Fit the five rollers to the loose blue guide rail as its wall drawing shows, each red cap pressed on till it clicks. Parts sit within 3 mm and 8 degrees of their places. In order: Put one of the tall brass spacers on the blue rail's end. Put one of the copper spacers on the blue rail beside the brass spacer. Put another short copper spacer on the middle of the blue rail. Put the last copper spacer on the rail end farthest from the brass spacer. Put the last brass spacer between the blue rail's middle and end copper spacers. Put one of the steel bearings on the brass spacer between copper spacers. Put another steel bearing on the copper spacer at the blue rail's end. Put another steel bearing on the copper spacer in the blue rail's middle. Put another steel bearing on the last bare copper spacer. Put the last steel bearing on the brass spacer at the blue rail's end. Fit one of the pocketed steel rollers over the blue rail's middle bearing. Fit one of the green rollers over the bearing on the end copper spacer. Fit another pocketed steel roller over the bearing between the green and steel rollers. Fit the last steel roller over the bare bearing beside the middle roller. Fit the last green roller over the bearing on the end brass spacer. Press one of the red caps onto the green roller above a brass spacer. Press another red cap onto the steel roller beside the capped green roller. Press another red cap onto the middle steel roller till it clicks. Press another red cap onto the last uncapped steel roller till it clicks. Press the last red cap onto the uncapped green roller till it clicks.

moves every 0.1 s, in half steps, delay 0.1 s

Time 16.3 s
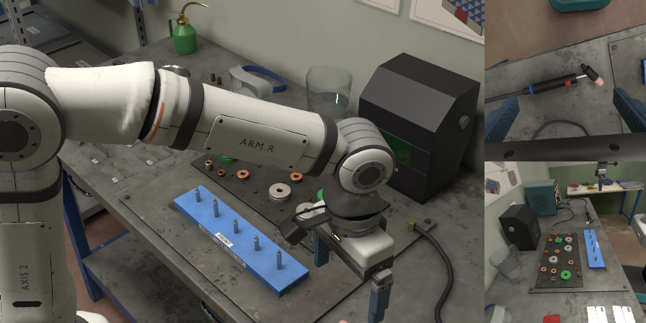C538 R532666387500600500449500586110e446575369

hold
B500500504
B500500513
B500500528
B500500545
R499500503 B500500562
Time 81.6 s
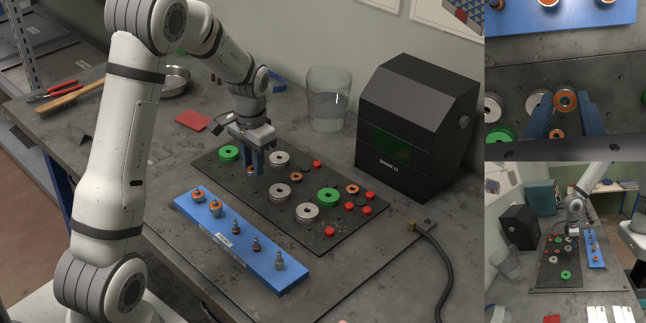C538 R496709505500600501436500576028e463585443

R468492390
R469494394
R474498414
R482502436
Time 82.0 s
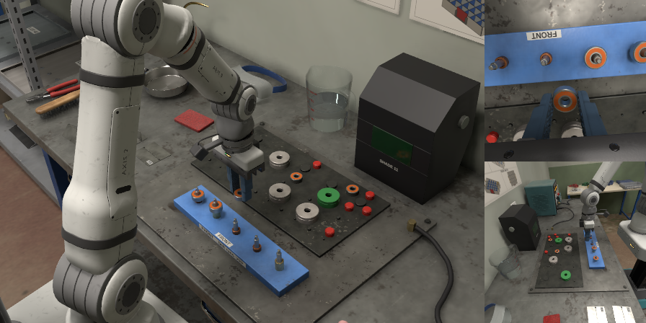C538 R490708483500600501436500577028e457579429

R490504467
hold
R500500500
hold
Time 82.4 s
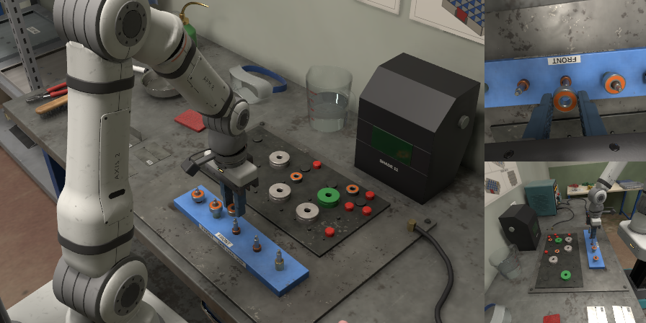C538 R488708477500600500436500577028e456578427

hold
R500516500
R501534502
R501540502
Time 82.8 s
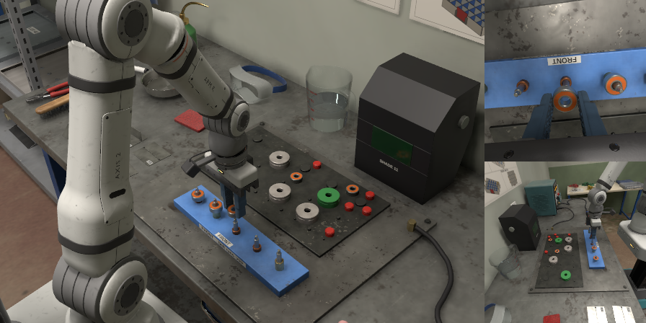C538 R488710477500600500436500577028e457578427

R500532500
R497532499
R500534500
R500530500
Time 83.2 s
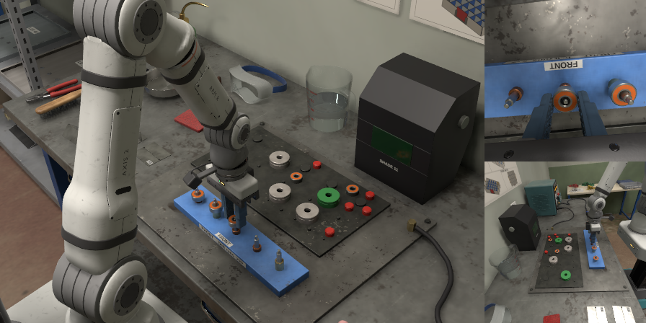C538 R488719477500600500436500577028e461581435

R500518500
R499508498
hold
hold
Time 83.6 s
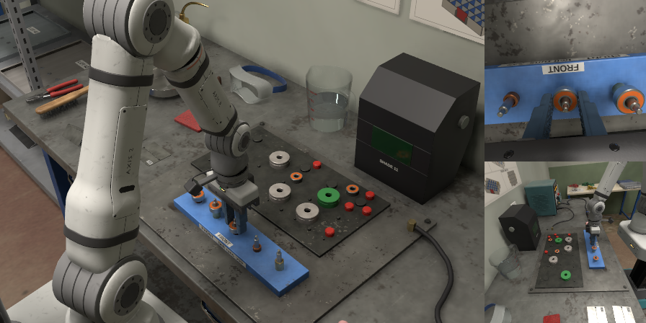C538 R488721477500600500436500576028e462582437

R500500500
hold
hold
hold
R500500500500500500512
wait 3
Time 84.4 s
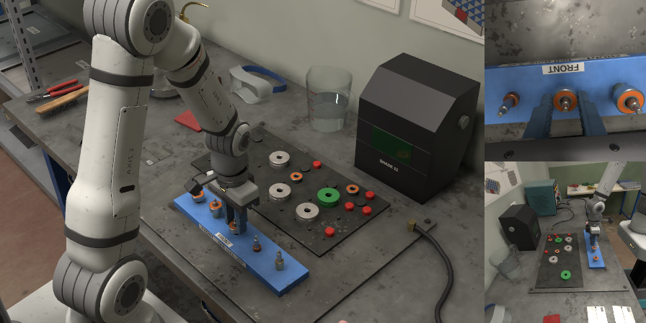C538 R488721477500600500436500577036e462582437

hold
hold
R503494501
R505478507
R513464519
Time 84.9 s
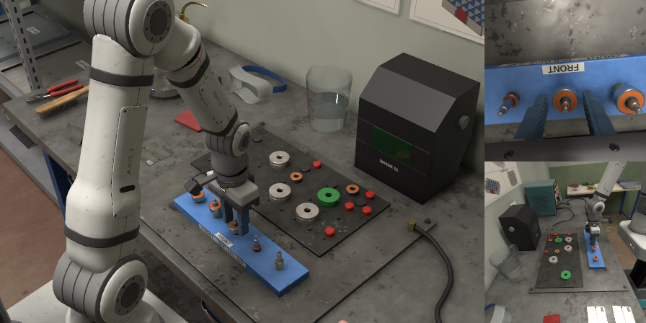C538 R488720477500600500436500577040e462582435

R530456540
R548462561
R558474576
R562490581
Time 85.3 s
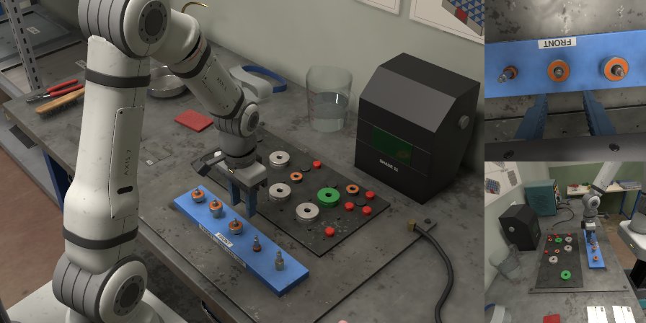C538 R494712485500600500436500577040e462582435

R563500583
R564506585
R564512585
R563516583
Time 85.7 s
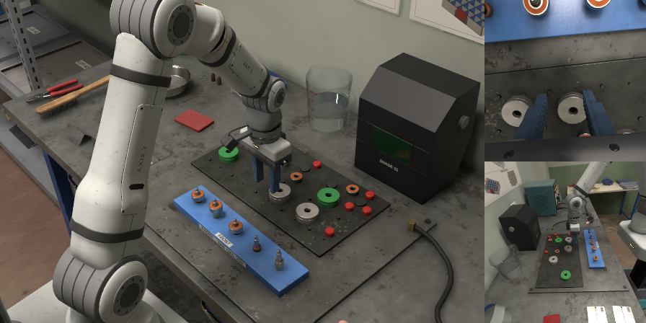C538 R508712504500600500436500576040e472591449

R562520579
R555522573
R543522557
R527518537
